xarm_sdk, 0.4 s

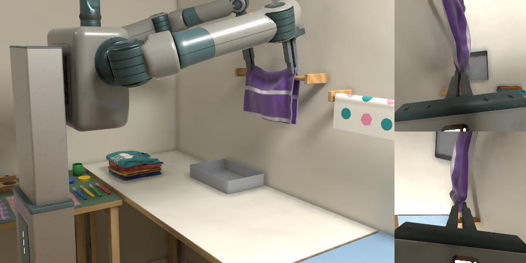R 774 -146 529, 26 0 -97, 97 0 26, 10. L 773 92 529, 27 0 -96, -96 0 -27, 5. Base. Camera -432 -1321 631, 54 82 -20, 83 -55 1
right.set_servo_cartesian([774.2, -146.1, 528.6, 165.1, 0.0, 90.2])
right.set_gripper_position(67)
left.set_servo_cartesian([773.4, 92.5, 528.6, -164.5, -0.2, -90.2])
left.set_gripper_position(36)
base.move(0.0, 0.0, 0.0)

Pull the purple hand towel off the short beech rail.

right.set_servo_cartesian([773.2, -146.8, 531.9, 165.0, 0.0, 90.2])
right.set_gripper_position(30)
left.set_servo_cartesian([772.8, 93.1, 531.6, -164.4, -0.2, -90.2])
left.set_gripper_position(0)
